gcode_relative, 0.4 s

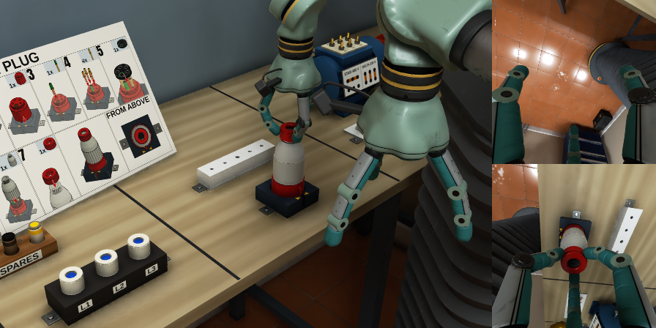R 445 -140 159, 0 0 -100, 28 -96 0, 34, tips 0 -25 146, 22 12 146, -21 13 146. L 402 316 305, 0 0 -100, 0 -100 0, 142, tips 0 82 147, 71 -41 147, -71 -41 147. Camera 613 891 729, -7 -85 -53, -100 7 2

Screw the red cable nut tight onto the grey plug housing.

T1 G91 G1 X-0.1 Y0.9 Z-1.0 A0.0 B0.1 C-49.9 S19.4
